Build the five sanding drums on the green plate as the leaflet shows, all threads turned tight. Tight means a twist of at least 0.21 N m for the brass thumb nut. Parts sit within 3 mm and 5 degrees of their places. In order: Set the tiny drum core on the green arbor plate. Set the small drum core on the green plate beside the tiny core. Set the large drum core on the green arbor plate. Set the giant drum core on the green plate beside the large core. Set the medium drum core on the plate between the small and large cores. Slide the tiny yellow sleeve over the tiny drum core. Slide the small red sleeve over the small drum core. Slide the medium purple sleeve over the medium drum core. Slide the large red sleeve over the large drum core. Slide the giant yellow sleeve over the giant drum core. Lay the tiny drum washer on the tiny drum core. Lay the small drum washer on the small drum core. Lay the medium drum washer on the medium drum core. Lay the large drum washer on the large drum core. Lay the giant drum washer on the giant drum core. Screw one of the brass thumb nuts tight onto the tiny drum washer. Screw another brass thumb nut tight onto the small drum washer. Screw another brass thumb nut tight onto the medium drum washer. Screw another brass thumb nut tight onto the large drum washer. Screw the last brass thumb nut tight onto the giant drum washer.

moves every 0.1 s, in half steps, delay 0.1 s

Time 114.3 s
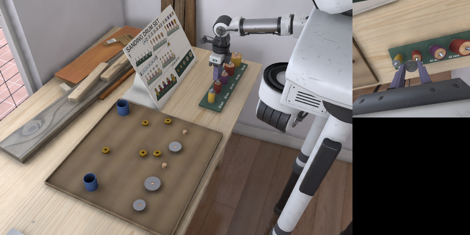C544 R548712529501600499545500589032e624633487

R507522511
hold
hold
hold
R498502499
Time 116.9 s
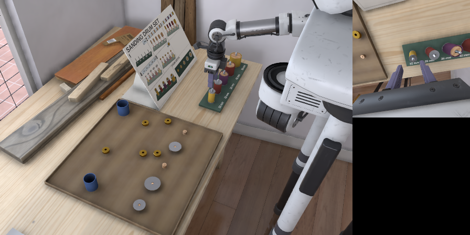C544 R538708511501600501539499592050e622628487

R437498382497484500500e452494529
R437502382497484500500
R436506384500484500500
R436508384500482500500
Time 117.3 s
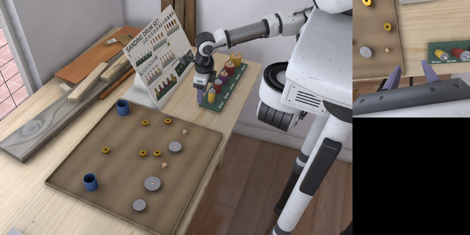C544 R525707487501600500529499596054e612626492

R436510384500480500500
R437512382499480502500
R439514383497482500500
R439516383497482500500
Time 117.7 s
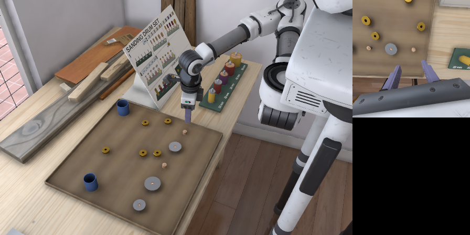C544 R510709461501600501514499599054e583626501

R438518385500482500500
R438518385500482500500
R438520385499482502500e344528482
R438522385499482502500
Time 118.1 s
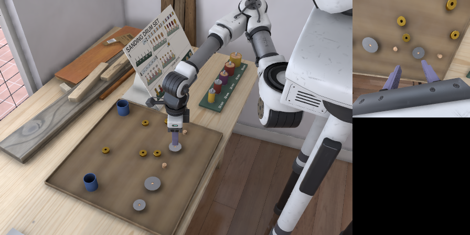C544 R499712440501600501503499600054e559627501

R438526385499484502500
R438528385500484500500
R439530386500484500500
R440532389500486500500
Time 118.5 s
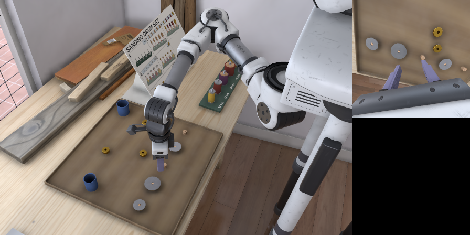C544 R485718414501600501490499599054e521635488

R443536394499488502500
R449540404499492502500
R463540430499494502500
R477534459
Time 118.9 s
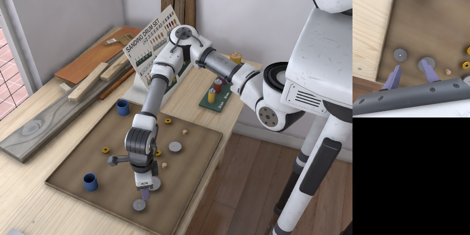C544 R474726393501600501483499598054e502642472

R488520483
hold
hold
hold
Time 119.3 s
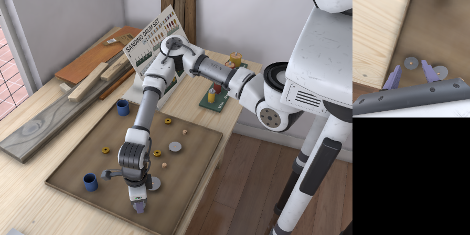C544 R472730389500600501482499598054e500644470

R500516500
R499530502500500500491
R500526500
R500512500500500500460
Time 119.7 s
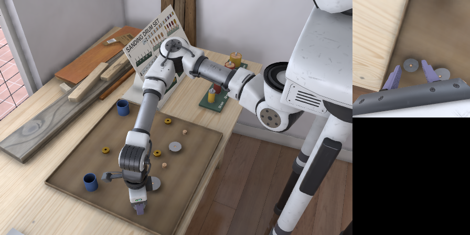C544 R471733390500600501482499598054e500645470

R500502500500500500460
R500500500500500500460
R500500500500500500460
R502496501
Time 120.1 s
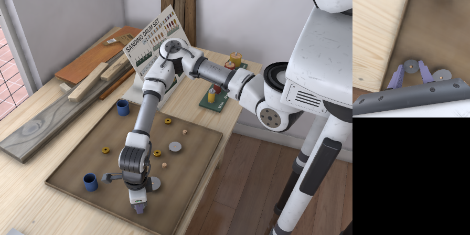C544 R471734389500600501482499598038e500646469

R505478507
R509456517
R526444551
R543442585
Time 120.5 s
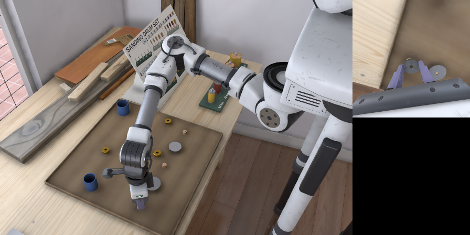C544 R474727394500600501482499598038e504641474

R557450606
R562458612
R564466616e631470580
R563470618
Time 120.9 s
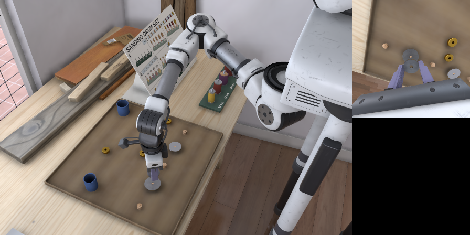C544 R484719413500600501482499598038e521634487

R563474618
R563476618
R564478619
R564480619
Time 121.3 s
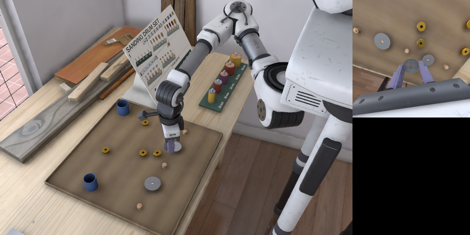C544 R499713440500600501482499598038e560628501

R564482619
R563484618
R563484618
R563486621
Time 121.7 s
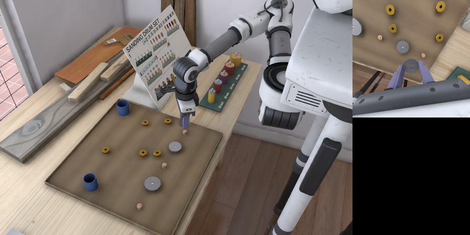C544 R510709461500600500482500598038e584626501

R566488620
R563488621e601510462
R563490621
R563492621
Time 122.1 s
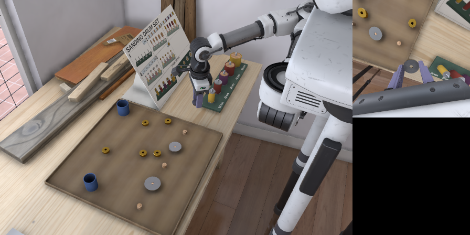C544 R525707489500600500482500598038e613627492

R564494619
R564496619
R563498621
R564502622
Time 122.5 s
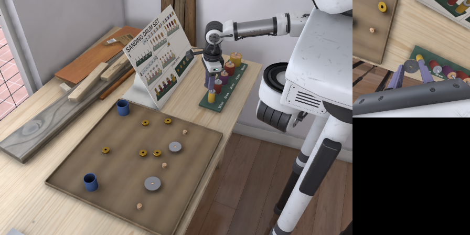C544 R538706513501600500482500598038e622629487

R564506619
R564512619
R559520613
R552530602
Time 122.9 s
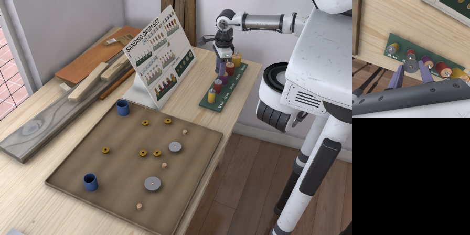C544 R550707534501600500482500598038e624632486

R536538571
R519538540
R504526514
hold
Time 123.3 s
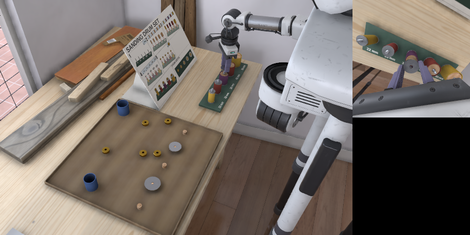C544 R557715547501600500482500598038e623639488

hold
hold
R498504499
R498508499
R498512499
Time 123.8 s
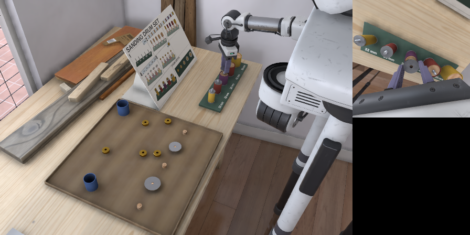C544 R557715547501600500482500598038e623639489

R500516500
R500524500
R500528500
R500520500
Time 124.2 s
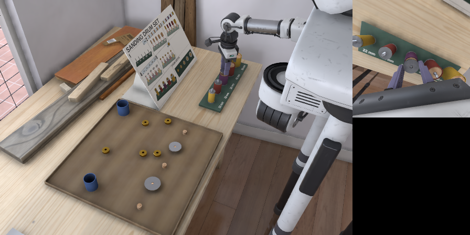C544 R557719547501600500482500598038e623641489

hold
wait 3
R500500500500500500514
hold
hold
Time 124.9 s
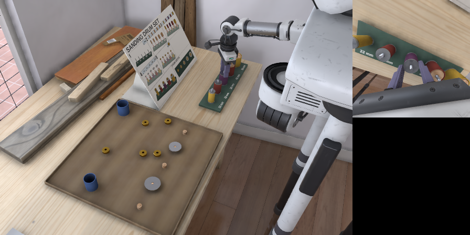C544 R557721547501600500482500598038e623642489

hold
hold
hold
R498486499
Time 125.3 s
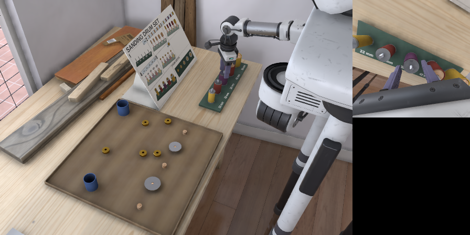C544 R557721547501600500482500598052e623642489

R497462495
R484442472500502500509
R465436437500508500500
R446448404500514500500
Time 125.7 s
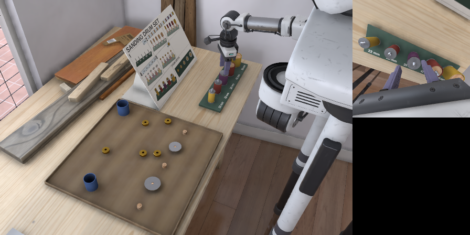C544 R553711541501600500484500599053e624636487

R435466388500518500500
R432486380500520500500
R430500379500522500500
R430508379497524500500e471492518
